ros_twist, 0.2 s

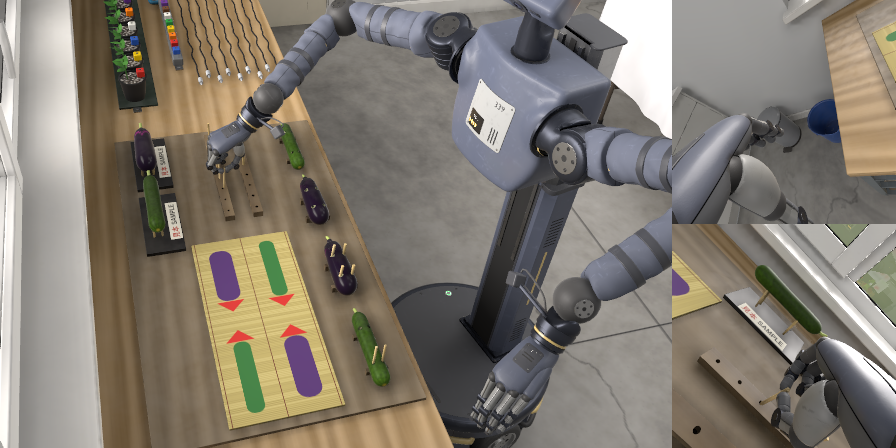R 584 -386 834, 14 -1 -99, 99 2 14, 0, tips 17 37 106, 19 53 108, 6 43 70, -10 40 62, -21 40 56. L 430 510 973, 0 0 -100, -97 -22 0, 96, tips 15 12 123, 21 -106 124, 4 -106 125, -13 -107 122, -28 -104 102. Base. Camera 1068 981 2042, -37 -62 -69, -88 46 6

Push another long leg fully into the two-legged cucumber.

right_twist: {linear: {x: -0.031, y: 0.071, z: 0.110}, angular: {x: 0.00, y: 0.02, z: 0.30}}
right_gripper: {position: 0.000}
right_thumb: {thumb_x: 0.000, thumb_y: 0.000, thumb_z: 0.000}
right_index: {index_x: 0.000, index_y: 0.000, index_z: 0.000}
right_middle: {middle_x: 0.000, middle_y: 0.000, middle_z: 0.000}
right_ring: {ring_x: 0.000, ring_y: 0.000, ring_z: 0.000}
right_little: {little_x: 0.000, little_y: 0.000, little_z: 0.000}
left_twist: {linear: {x: 0.000, y: 0.000, z: 0.000}, angular: {x: 0.00, y: 0.00, z: 0.00}}
left_gripper: {position: 0.096}
left_thumb: {thumb_x: 0.000, thumb_y: 0.000, thumb_z: 0.000}
left_index: {index_x: 0.000, index_y: 0.000, index_z: 0.000}
left_middle: {middle_x: 0.000, middle_y: 0.000, middle_z: 0.000}
left_ring: {ring_x: 0.000, ring_y: 0.000, ring_z: 0.000}
left_little: {little_x: 0.000, little_y: 0.000, little_z: 0.000}
cmd_vel: {linear: {x: 0.000, y: 0.000}, angular: {z: 0.00}}
